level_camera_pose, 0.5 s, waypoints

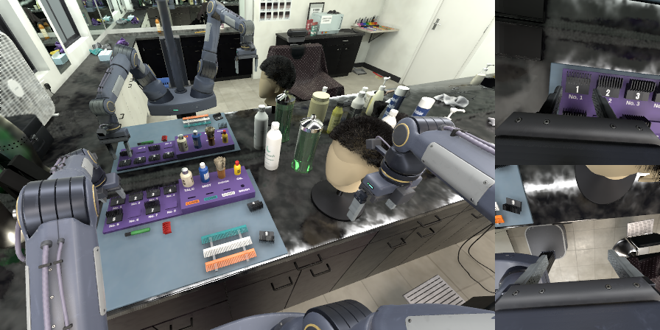R 316 438 314, 0 100 0, 96 0 29, 110. L -504 617 497, -7 97 22, 95 0 33, 54. Base. Camera 682, 0 67 74, 100 0 0
R579610329500600500596500529110 L374654374493597522595500533054 B500500500

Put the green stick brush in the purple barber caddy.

L385648360514599490559500581034
